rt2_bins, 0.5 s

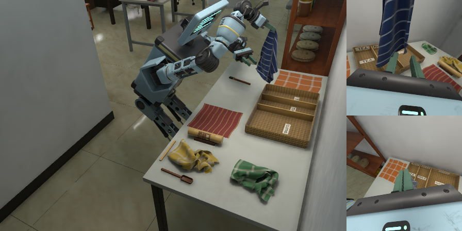R 629 26 1268, 70 43 -57, 53 -85 1, 2. L 531 61 1038, 76 -63 -17, -64 -77 -1, 32. Base. Camera 877 -1483 1825, -41 69 -60, 88 47 -7

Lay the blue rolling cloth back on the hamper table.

0 128 128 128 128 128 128 254 152 109 121 128 128 128 179 128 128 128
